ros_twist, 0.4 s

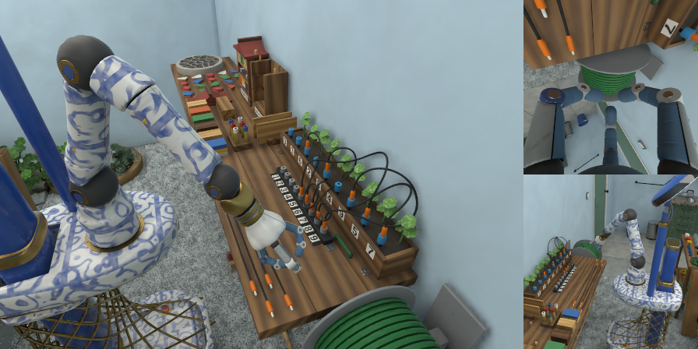R 473 -330 163, 50 -40 -77, 68 -37 63, 23, tips 0 -20 133, 17 10 133, -17 10 133. Base. Camera 278 -726 750, 24 76 -61, 95 -32 -3

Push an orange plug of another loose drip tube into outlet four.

twist: {linear: {x: -0.013, y: -0.007, z: -0.117}, angular: {x: 0.21, y: 0.80, z: 0.67}}
gripper: {position: 0.023}
thumb: {thumb_x: 0.000, thumb_y: 0.000, thumb_z: 0.000}
index: {index_x: 0.000, index_y: 0.000, index_z: 0.000}
middle: {middle_x: 0.000, middle_y: 0.000, middle_z: 0.000}
cmd_vel: {linear: {x: 0.000, y: 0.000}, angular: {z: 0.000}}
